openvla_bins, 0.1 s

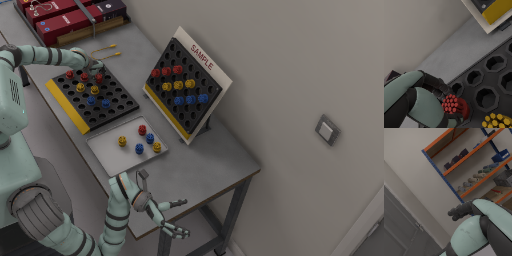R -19 251 1417, 98 6 19, 7 78 -62, 81, tips 13 -10 103, 18 89 104, 3 90 105. L -418 -227 2241, -8 61 79, -62 59 -52, 22, tips 12 -21 104, 21 -55 105, 6 -55 105. Base. Camera 2491, 11 -62 -78

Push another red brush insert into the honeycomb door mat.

128 128 128 128 128 128 255 128 128 128 128 128 128 128 128 128 128 128 129 128 128 128 22 128 128 128 128 128 128 128 128 128 128 128 128
